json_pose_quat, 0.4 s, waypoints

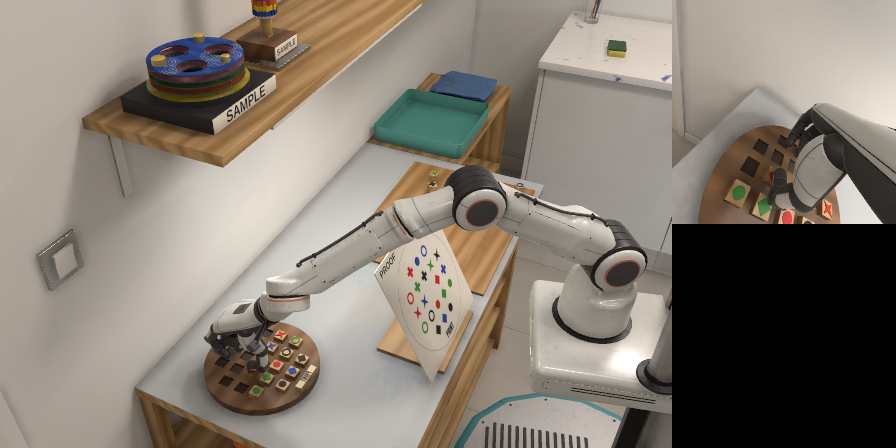R 829 215 799, 1 0 -100, 96 -27 1, 27, tips 23 33 155, 23 100 156, 9 62 105, -14 58 93, -30 55 84. Base. Camera 368 1173 1971, 18 -78 -60, -98 -22 -2
{"arm": {"position": [0.829, 0.215, 0.799], "rotation": [0.002, 0.797, 0.605, 0.002], "gripper": 0.027, "thumb": [0.023, 0.033, 0.155], "index": [0.023, 0.100, 0.156], "middle": [0.009, 0.062, 0.105], "ring": [-0.014, 0.058, 0.093], "little": [-0.030, 0.055, 0.084]}, "base": [0.000, 0.000, 0.000]}

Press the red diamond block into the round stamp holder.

{"arm": {"position": [0.826, 0.214, 0.774], "rotation": [0.004, 0.796, 0.605, 0.004], "middle": [0.008, 0.061, 0.105], "ring": [-0.014, 0.058, 0.094]}}
